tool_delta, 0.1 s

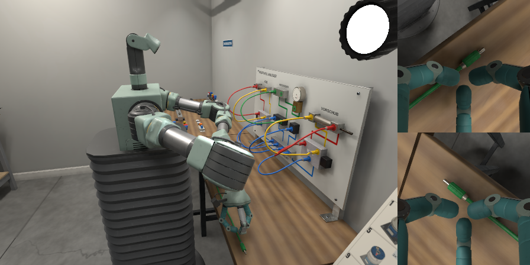R 113 573 578, 8 88 -46, -15 47 87, 12, tips 0 -15 131, 12 7 130, -12 7 130. L 52 573 933, -8 88 46, -15 -47 87, 13, tips 0 15 131, 12 -7 131, -12 -7 131. Base. Camera 610, -1 35 93, 100 4 0

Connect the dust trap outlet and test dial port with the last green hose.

R498508524500499499491t500502499i497498498m503498498 L499492523500500502493t500498500i497501499m503502499 B500500500
